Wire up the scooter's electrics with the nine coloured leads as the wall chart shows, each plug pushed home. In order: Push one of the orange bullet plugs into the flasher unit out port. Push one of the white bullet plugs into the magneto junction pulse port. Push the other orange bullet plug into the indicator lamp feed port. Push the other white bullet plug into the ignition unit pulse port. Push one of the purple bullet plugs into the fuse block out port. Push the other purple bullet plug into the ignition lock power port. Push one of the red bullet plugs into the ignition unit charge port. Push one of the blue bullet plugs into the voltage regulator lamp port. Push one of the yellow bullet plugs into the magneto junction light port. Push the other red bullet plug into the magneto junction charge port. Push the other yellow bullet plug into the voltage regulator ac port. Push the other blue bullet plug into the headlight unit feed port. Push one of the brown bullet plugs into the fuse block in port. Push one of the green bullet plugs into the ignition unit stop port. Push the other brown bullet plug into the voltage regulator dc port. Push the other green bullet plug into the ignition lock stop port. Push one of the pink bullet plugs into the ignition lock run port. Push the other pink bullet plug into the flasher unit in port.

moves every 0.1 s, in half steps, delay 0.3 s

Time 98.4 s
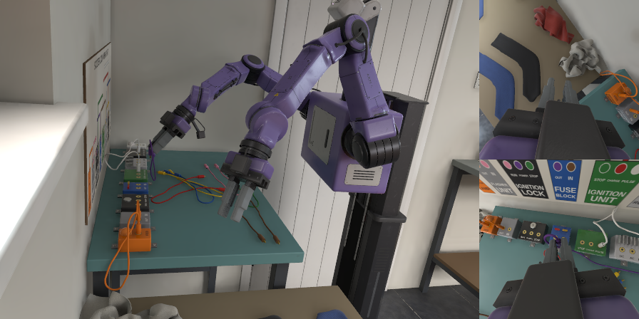C518 R440600540443573462444500583010e513537632 L502594429472584454415501553020e565499504

R483570483
R489552491
R493538497
hold
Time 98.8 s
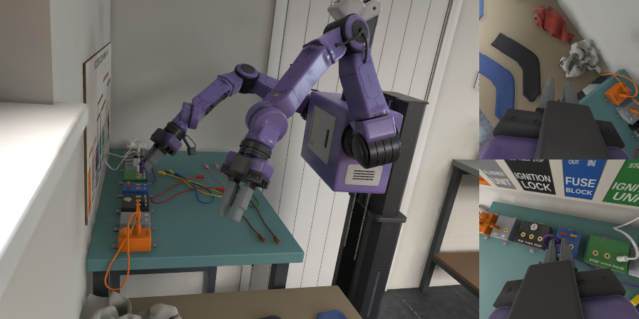C518 R436612533445572458440500580010e509545624 L502594429472584454415501553020e565499504

R499512502
R499504502
hold
hold
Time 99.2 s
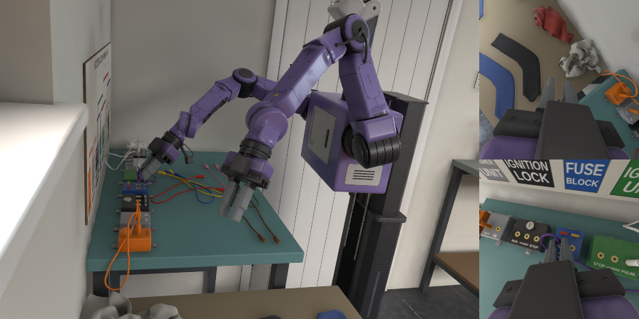C518 R435618532444572458440500580010e507549621 L502594429472584454415501553020e565499504

R500502500
R500506500501500498500
R500512500
R500516500
R500518500
R501518498
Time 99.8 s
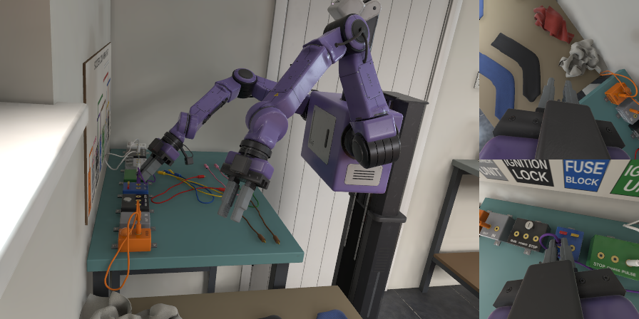C518 R435619532445572458440500580010e507549621 L502594429472584454415501553020e565499504

R500516500
hold
hold
R500508500
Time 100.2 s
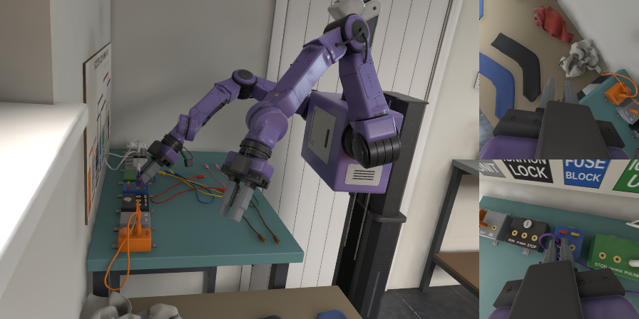C518 R435621532445572458440500580010e507550620 L502594429471584454415501553020e565499504

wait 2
R500514500
R500522500
R500530500
R500536500
hold
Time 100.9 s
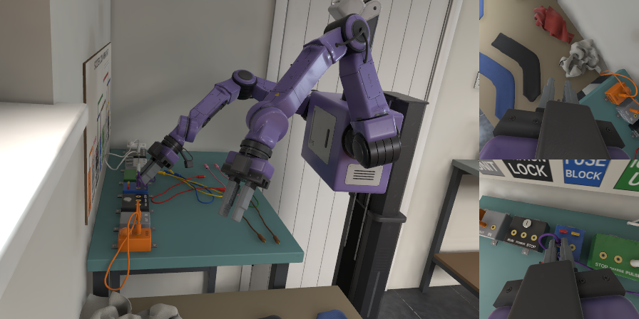C518 R435621532444572458440500580010e507550620 L502594429471584454415501553020e565499504

hold
hold
hold
hold
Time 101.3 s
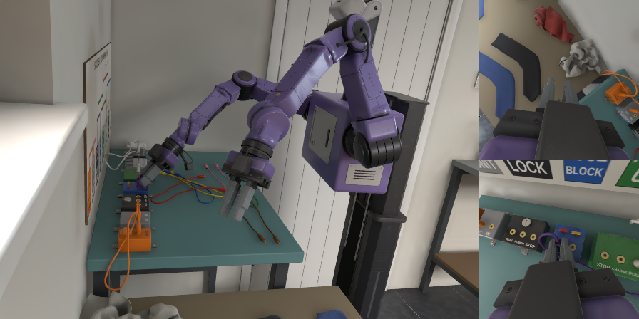C518 R435623532444571458440500580010e507551620 L503594429471584454415500553020e565499504

R499514502
R499504502
R499502502
hold
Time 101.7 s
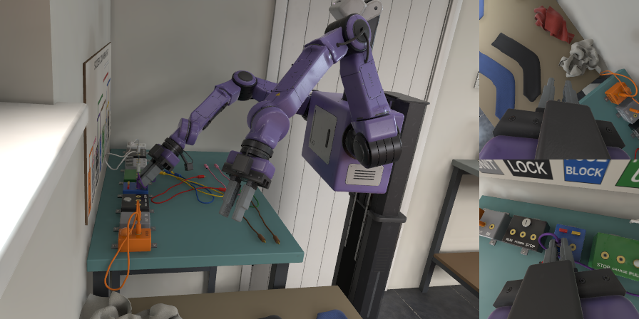C518 R435623532443571457440500580010e507551620 L503594429471584454415500553020e565499504

hold
R500502500501500498510
R500502500501500498506
hold
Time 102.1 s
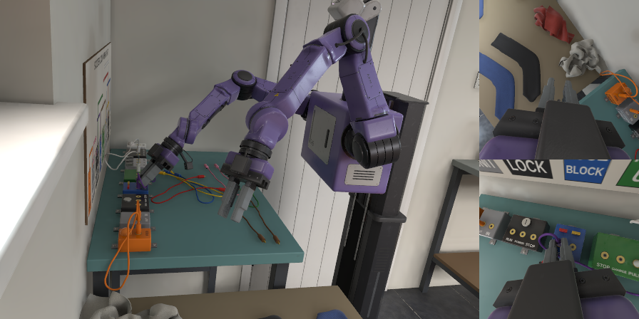C518 R435623532445572458440500580010e507551620 L502594429472584454415501553020e565499504

hold
R502496501e501504508
R511482509
R523466519
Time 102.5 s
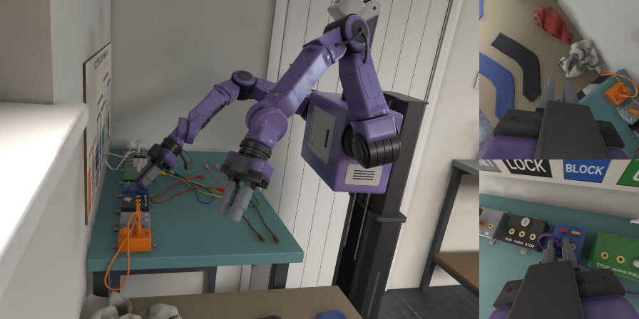C518 R434623532445573459440500580016e507551620 L502594429472584454415501553020e565499504

R539438529504500495500
R549416538508500491500
R552396540514500483500e527434545
R552386537518500478505e528438536
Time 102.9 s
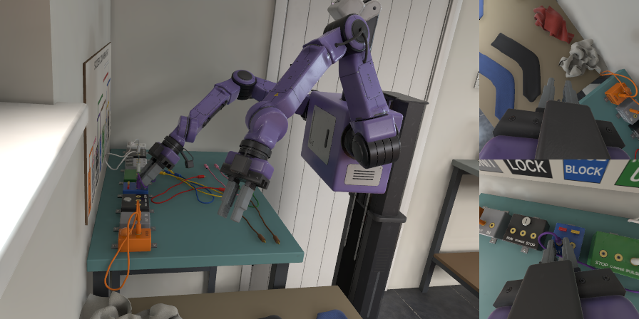C518 R436620533445573459440500580016e508548623 L502594429472584454415501553020e565499504

R544388531517498475500
R535402523515498479500
R524432515
R512462507
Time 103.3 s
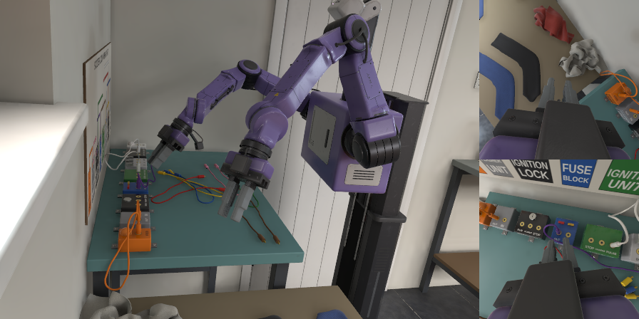C518 R443607539450578463440500580022e511540629 L502594429472584454415501553020e565499504

hold
hold
hold
hold
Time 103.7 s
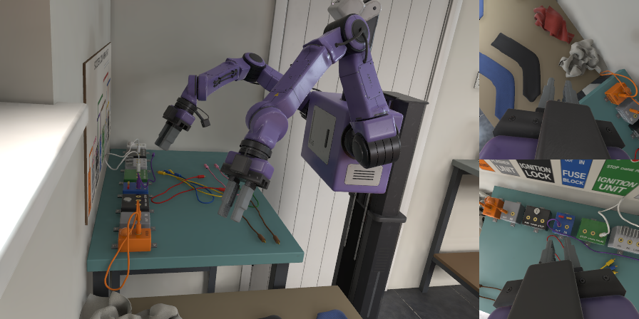C518 R448595541457584467439500579021e514534630 L502594429472584454415501553020e565499504

hold
hold
B500500505
B500500519
L501500498 B500500538
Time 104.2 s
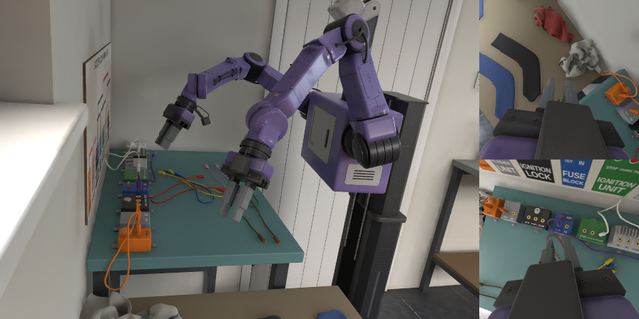C518 R448594542458585468439500579021e514534630 L502594429472584454415501553020e565499504

R501500496 B500500551
L505502494 B500500553
B500500543
B500500524
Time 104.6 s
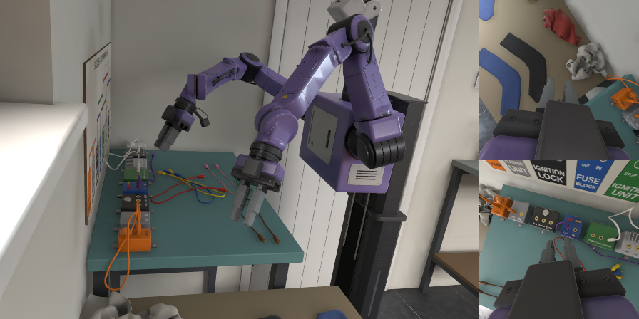C518 R449594531460585465434500575021e510534626 L511594423475584452412501547020e568499503

L498498506
R498500506 L495498506
R499500504
hold
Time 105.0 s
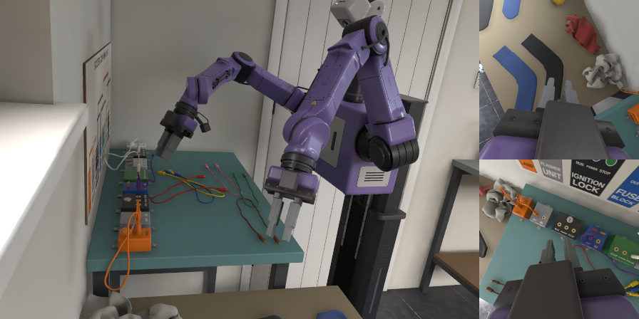C518 R453594514464585461427500568021e503534614 L526594413480584450407500538020e575499498

hold
hold
hold
R495504522
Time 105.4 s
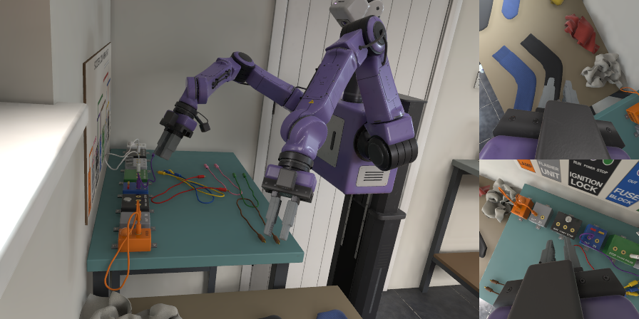C518 R452594516464585461427500568021e503534614 L525594414480584450408501538020e574499498

R490506544501498498500
R484512577507492495500
R478514606509486492500e501524578
R473518628516478487500e503534585
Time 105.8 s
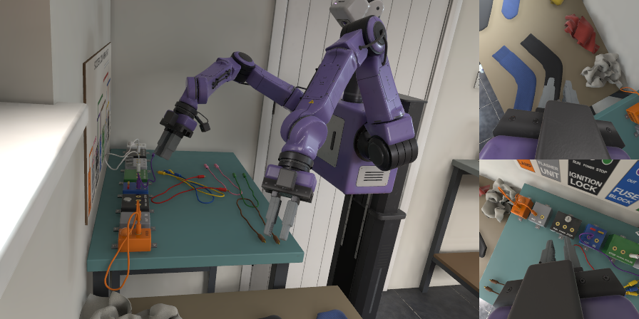C518 R452594517464585461427500568021e503534615 L525594414480584450408501538020e574499499

R469520640520472485500e504540583
R470522645524468483500e506536569
R468522647527466483500e509532562
R469522650527466483500e510526552
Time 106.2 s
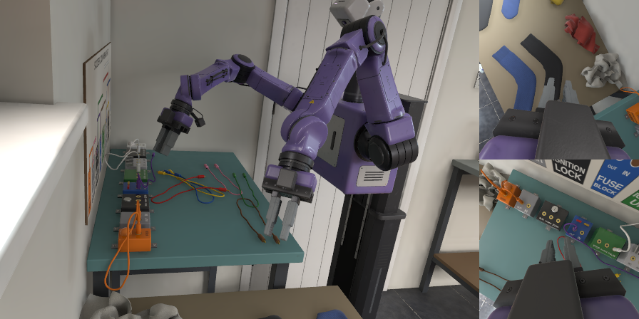C518 R449597533470588463422500563021e503537625 L525594414480584450408501538020e574499498

R469522650528466484500e508522540
R467520651528466484500e509518533
R467522651530466486500e507518526
R467522651530466488500e505518522
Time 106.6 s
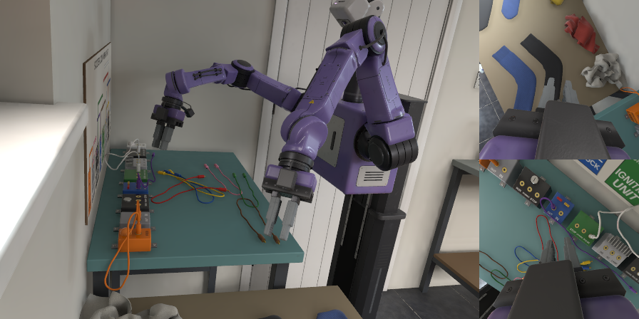C518 R444600555484594471412499548021e504542636 L525594414480584450408501538020e574499498

R466522653532466490500e505518519
R466524653532466492500
R465524654532466492500
R465528654533466494500
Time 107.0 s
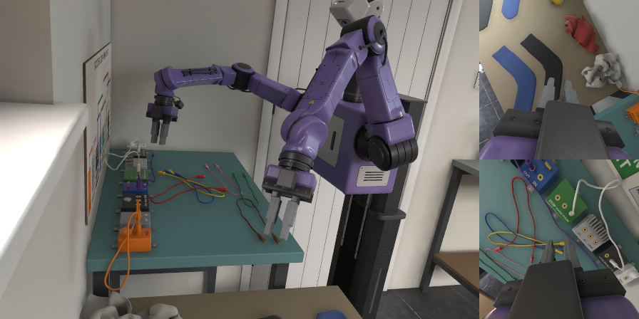C518 R439603578495599484405500531021e506545641 L525594414480584450408501538020e574499498

R465528652534466497500
R465530652535466498500e503522513
R465534652534466499500
R467542646531466500500
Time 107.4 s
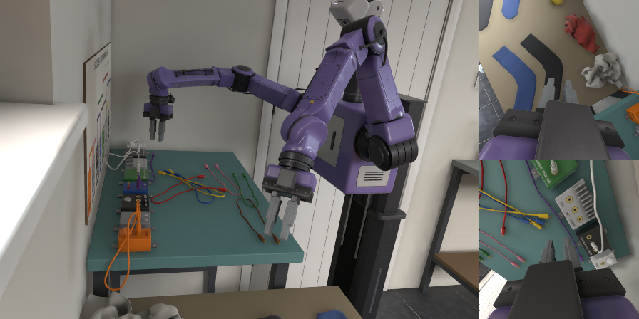C518 R433607602500600499401500513021e506547643 L525594414480584449408501538020e574499498

R470552633527470501500
R475562604522476502500
R482568576516484503500
R489564545
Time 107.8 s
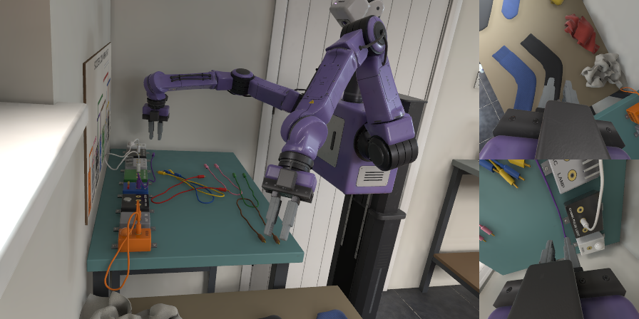C518 R428613624499599516400500495021e507551645 L525594414480584450408501538020e574499498

R494554521
R497534507
R499518502
hold
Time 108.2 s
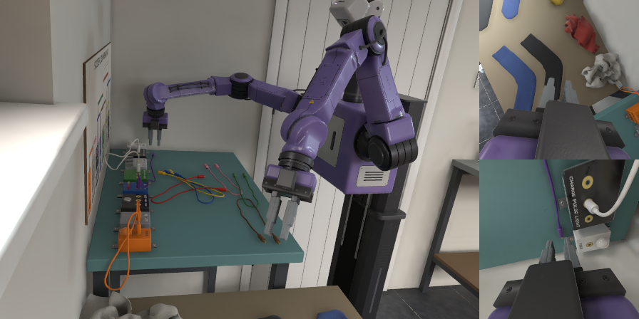C518 R426623636497597523401500486021e507555647 L525594414480584449408501538020e574499498

hold
hold
R495510509502498501500
R492522516
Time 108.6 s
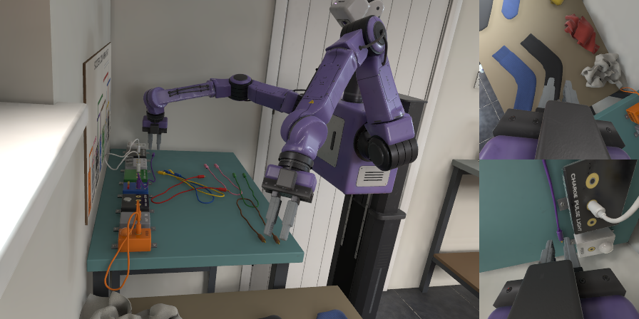C518 R425626637497597524401500486021e506556647 L525594414480584449408501538020e574499499

R491534521502496501500
R493538518e496524499
R496536512
R498528506500498500500
hold
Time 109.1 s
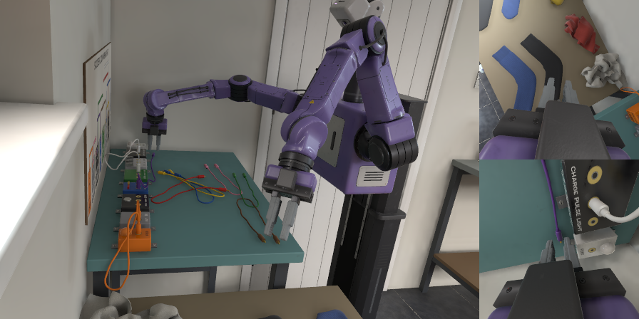C518 R424628639496597525401500485021e506558646 L525594414480584449408501538020e574499499

R500508500
hold
hold
hold
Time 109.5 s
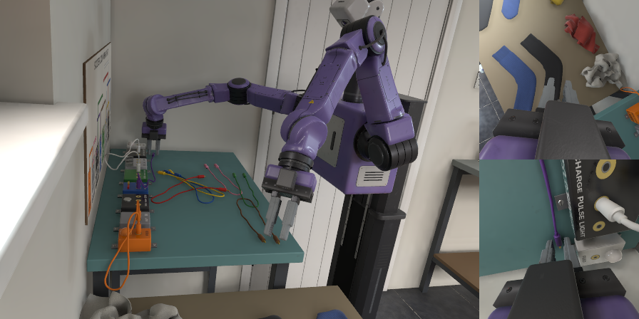C518 R424633640496597525401500484021e505561646 L525594414480584449408501538020e574499499

R500500500500500500479
hold
hold
hold
hold
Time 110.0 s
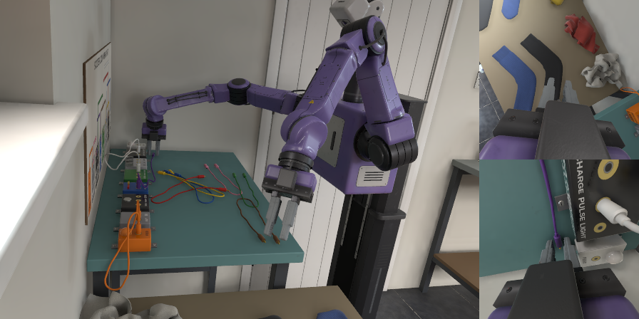C518 R424634640496597525401500484021e505561646 L525594414480584449408501538020e574499499

hold
R518490500
R537484499
R565482499
R584488498
R581500499
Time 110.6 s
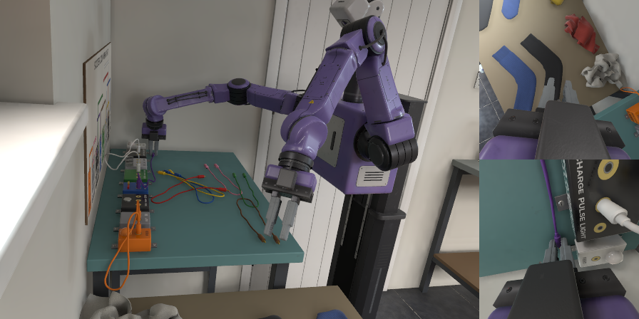C518 R424634640496597525401500484010e506561646 L525594414480584449408501538020e574499499

R565510499
R540512499
R520508498500500497510
hold
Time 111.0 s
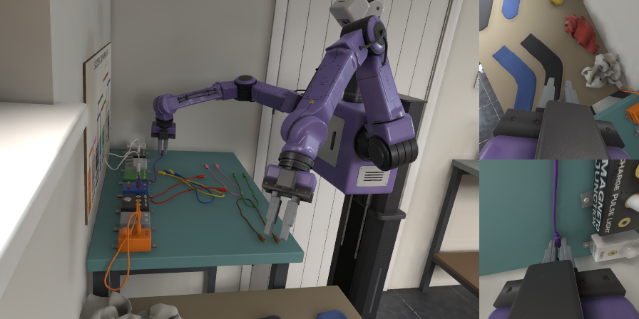C518 R435632640495597525401499484010e513558657 L525594414480584450408501538020e574499499

hold
hold
R501496498
R501482498502500501500
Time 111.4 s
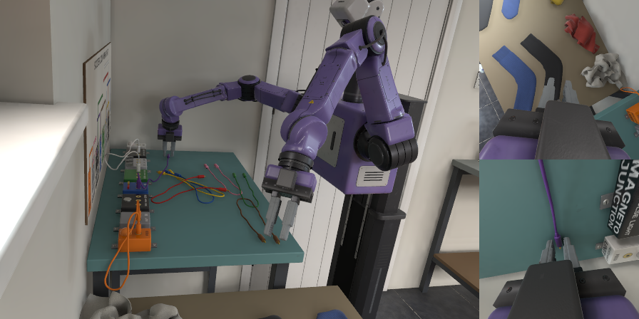C518 R439633640496597525401500484020e516558660 L525594414480584450408501538020e574499499

R502466494506500502500
R504458485519500502500e493490492
R505460475532500505500e482486478
R505470468543502507500
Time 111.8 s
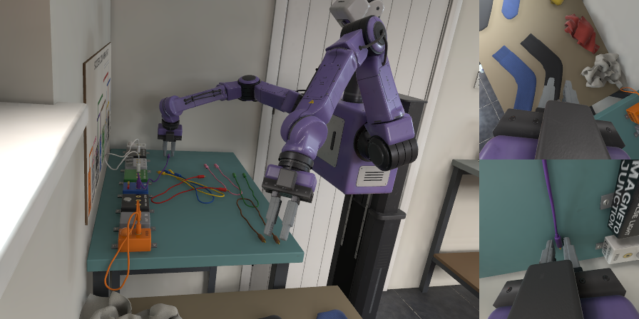C518 R440632640496597525401500484020e516558660 L525594414480584449408501538020e574499499

R503478464549502509500
R506484461549502509500
R507488459551500508500
R508492458548500508500
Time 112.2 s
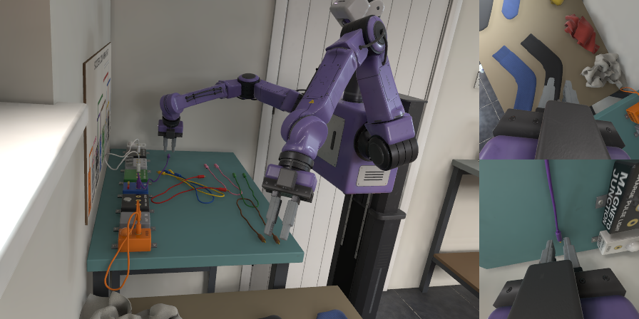C518 R440627637494593537401500484020e514556657 L525594414480584449408501538020e574499498

R507494457543500507500
R505496468529500506500
hold
R502498494507500501500
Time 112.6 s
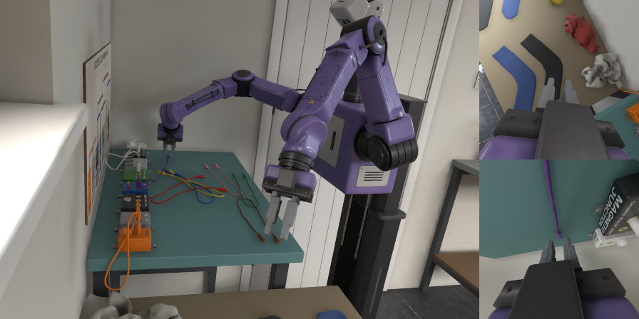C518 R441624631490579560401500484020e508552648 L525594414480584449408501538020e574499499

hold
R500500500
hold
R499500502
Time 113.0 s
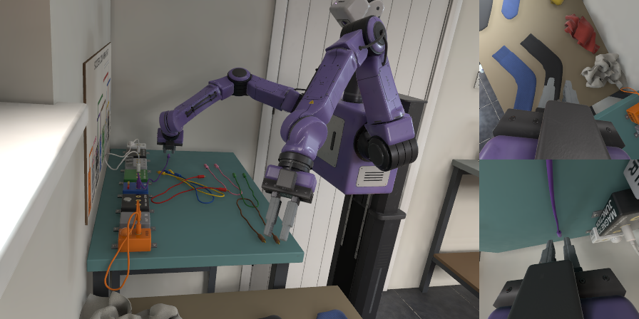C518 R442624627488570570401500484020e504550640 L525594414480584449408501538020e574499499

R497504516
R495510535498502499500e508514522
R494518552
R492526561
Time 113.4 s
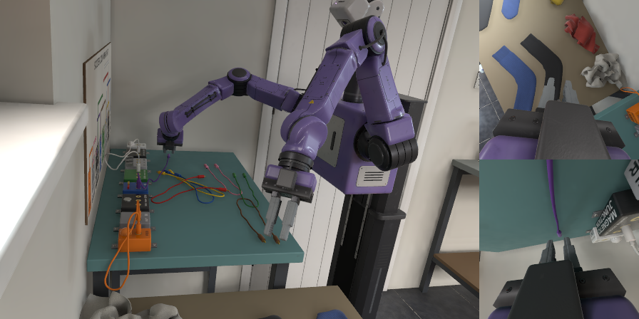C518 R442624627489570570401500484020e504551640 L525594414480584450408501538020e574499499

R493534553
R494536539
R497534523
R498528512
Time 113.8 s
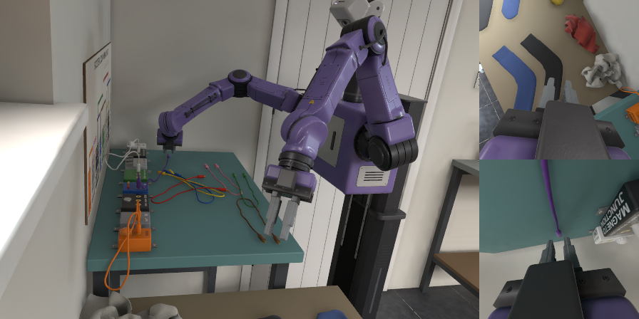C518 R441626633490571570401500485020e505553644 L525594414480584450408501538020e574499498

R498516506499500502500
hold
R500504500
hold
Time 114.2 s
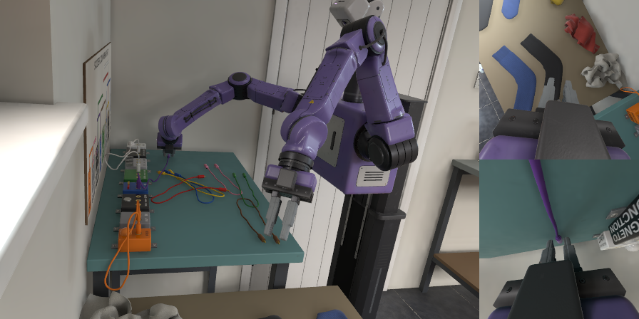C518 R440631638490571570401500485020e506555645 L525594414480584450408501538020e574499498

hold
hold
R500498500500500500480
hold
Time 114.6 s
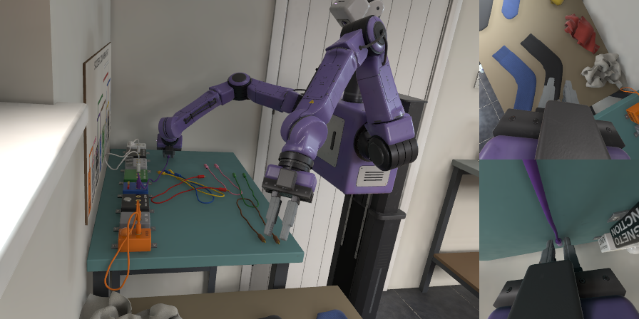C518 R440633638490571570401500485020e506556645 L525594414480584449408501538020e574499498

hold
R500500500
hold
hold
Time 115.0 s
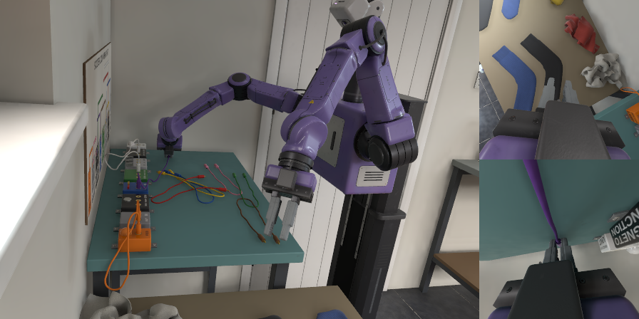C518 R440633638490571570401500485010e506556645 L525594414480584449408501538020e574499499

R500478500
R501452498500502500500e510488513
R502424494496504499500e511472512
R504406485493508499500e512466510
R505400475487514497500e512456502
R506398464481518498500e507458495
R507400454476524498500e503458487
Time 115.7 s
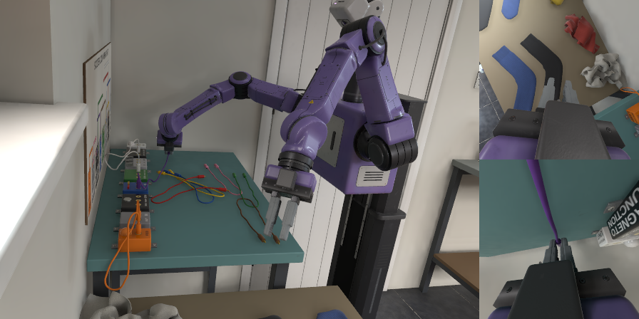C518 R440627638490571569401500486010e507554647 L525594414480584449408501538020e574499499

R507404444473528499500
R509408435470530499500
R510412428467532499500
R510416421468532502500
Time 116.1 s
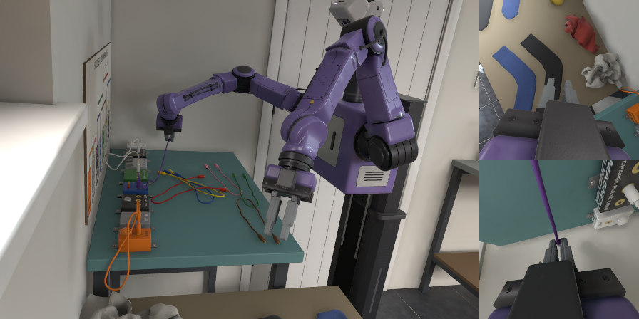C518 R441612633496577563400500494010e508547647 L525594414480584449408501538020e574499499

R508420414466532503500
R506426410467532506500
R506430404467532506500e501468467
R505436401467532509500
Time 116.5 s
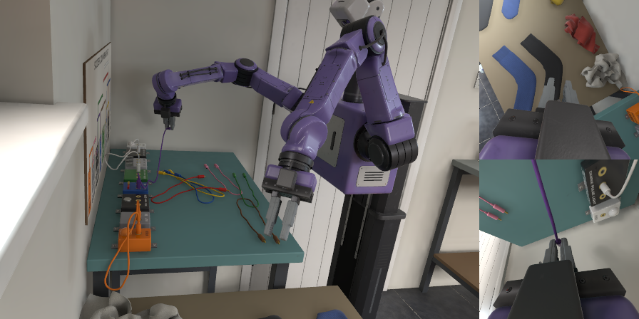C518 R442598623505587550401500510010e508540642 L525594414480584449408501538020e574499499

R506440397467532509500
R506446394467532512500
R505448393467532512500
R504450390469532513500
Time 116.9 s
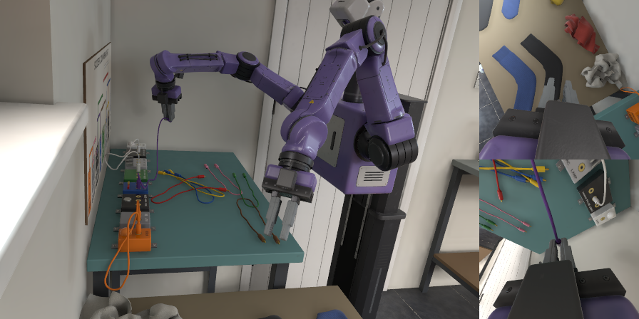C518 R443587609509594532404500527010e508534637 L525594414480584449408501538020e574499499

R504452390469532516500e502482478
R503456389471532517500
R504462387471532517500
R504470384472532519500
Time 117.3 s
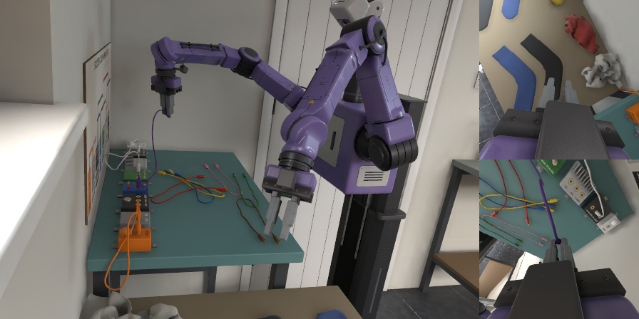C518 R444579592507599515410500544010e509530632 L525594414480584449408501538020e574499499

R505478383471532520500
R505490383472530521500e503490484
R505498383474530523500e501492483
R504510384475530524500e498494480
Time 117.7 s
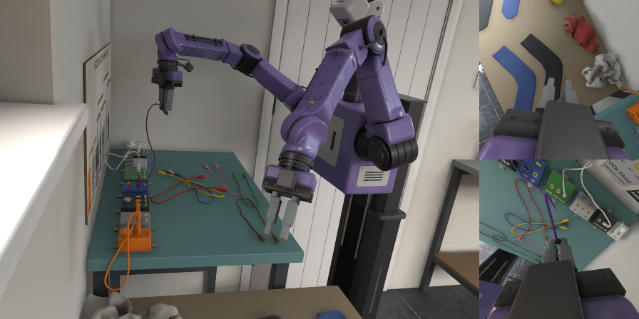C518 R444572575499600499419500559010e509527628 L525594414480584449408501538020e574499499

R505518386477530525500
R506528389477530525500
R506534391479528526500
R503540394481528526500
